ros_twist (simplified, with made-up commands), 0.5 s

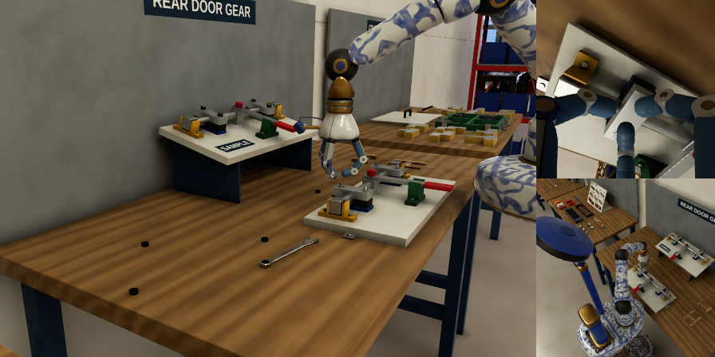R 491 322 96, 0 0 -100, -1 -100 0, 21, tips 0 -18 133, 16 9 132, -16 10 133. Base. Camera 83 1292 376, 50 -82 -26, -85 -52 0

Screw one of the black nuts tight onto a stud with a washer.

twist: {linear: {x: 0.000, y: 0.000, z: 0.000}, angular: {x: 0.00, y: 0.00, z: 0.00}}
gripper: {position: 0.021}
thumb: {thumb_x: 0.000, thumb_y: 0.000, thumb_z: 0.000}
index: {index_x: 0.000, index_y: 0.000, index_z: 0.000}
middle: {middle_x: 0.000, middle_y: 0.000, middle_z: 0.000}
cmd_vel: {linear: {x: 0.011, y: 0.140}, angular: {z: -0.003}}
